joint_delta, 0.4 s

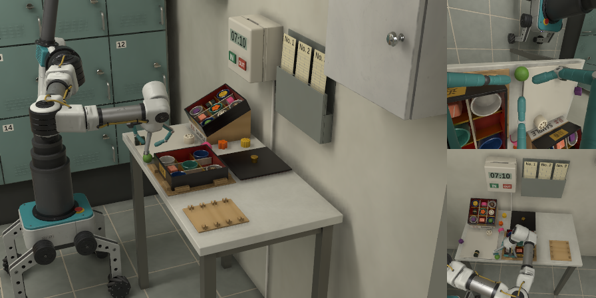R joints 109 116 -97 111 -67 91 113, 305 -441 50, 1 44 -90, 46 79 40, 41, tips 0 -27 168, 24 14 168, -23 14 168. Torso joints 190. Base. Camera -275 -2468 1047, 36 83 -43, 92 -40 0

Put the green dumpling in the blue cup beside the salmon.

R493497487509493480504501t500500500i500500500m500500500 B500500500
